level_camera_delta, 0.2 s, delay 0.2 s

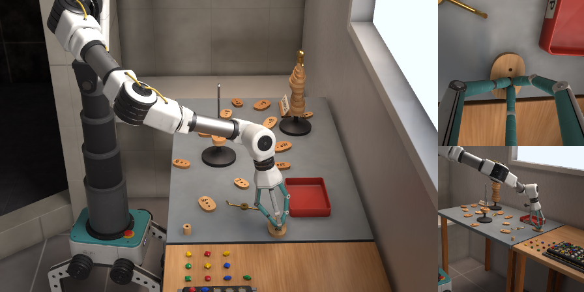R 182 1261 1515, 23 96 -13, 89 -26 -37, 5, tips 0 -8 199, 8 4 200, -8 4 199. Base. Camera 1285, 0 54 84, 100 0 0

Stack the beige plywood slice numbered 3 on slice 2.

R493502502500500500507t500490503i500500500m500500500
